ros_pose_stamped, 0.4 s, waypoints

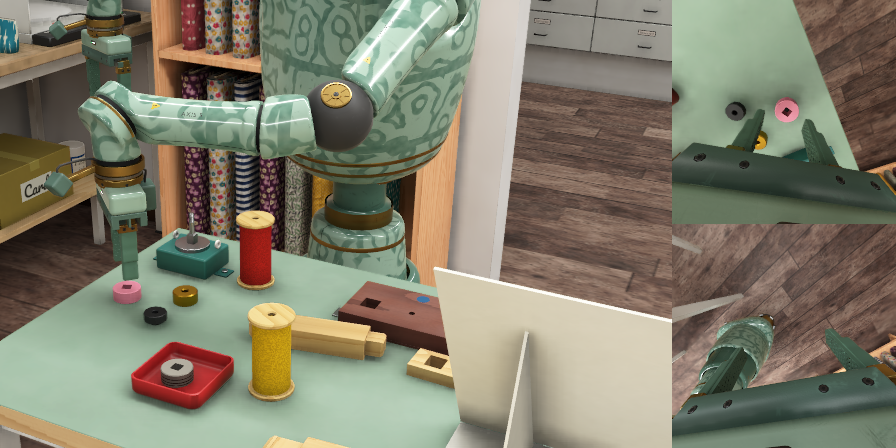R 295 -383 939, 0 0 -100, 0 -100 0, 110. L 525 110 860, -1 0 -100, -28 -96 0, 53. Base. Camera 1044 1181 1432, -59 -70 -40, -77 63 3
right_pose: {position: {x: 0.2950, y: -0.3829, z: 0.9394}, orientation: {x: -1.000, y: 0.000, z: 0.001, w: 0.000}}
right_gripper: {position: 0.1100}
left_pose: {position: {x: 0.5246, y: 0.1100, z: 0.8599}, orientation: {x: -0.990, y: 0.140, z: 0.003, w: 0.002}}
left_gripper: {position: 0.0533}
base: {forward: 0.0000, left: 0.0000, turn_left: 0.000}

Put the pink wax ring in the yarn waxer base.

right_pose: {position: {x: 0.2950, y: -0.3826, z: 0.9394}, orientation: {x: -1.000, y: 0.000, z: 0.000, w: 0.000}}
left_pose: {position: {x: 0.5251, y: 0.1057, z: 0.8131}, orientation: {x: -0.990, y: 0.140, z: 0.002, w: 0.000}}
base: {forward: 0.0001, left: -0.0001, turn_left: -0.001}
